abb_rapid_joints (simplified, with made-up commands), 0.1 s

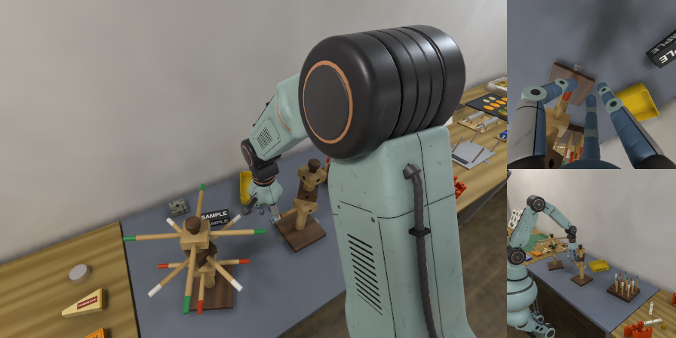R joints 7 19 114 -9 39 3, 423 -81 144, 1 -12 -99, 100 -5 1, 29, tips 0 -33 146, 13 12 156, -16 8 155. Torso joints 273. Base. Head -29 42. Camera 46 175 729, 65 -36 -67, -48 -88 0
MoveAbsJ [7.1,18.8,113.8,-9.2,38.6,2.9], v10, fine, tool0;
g_MoveTo 29.5;
Set_thumb [0.0,-32.7,146.1];
Set_index [12.8,12.3,155.8];
Set_middle [-15.7,8.3,155.4];
Set_torso [273.3];
Set_base [0.0,0.0,0.0];
Set_head [-28.6,42.3];

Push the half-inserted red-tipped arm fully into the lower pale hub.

MoveAbsJ [8.2,18.9,113.8,-9.5,38.2,0.5], v50, fine, tool0;
g_MoveTo 28.0;
Set_thumb [0.0,-30.8,146.1];
Set_index [12.6,12.1,155.8];
Set_middle [-15.7,8.4,155.2];
Set_base [0.0,-0.2,0.0];
Set_head [-28.4,42.3];
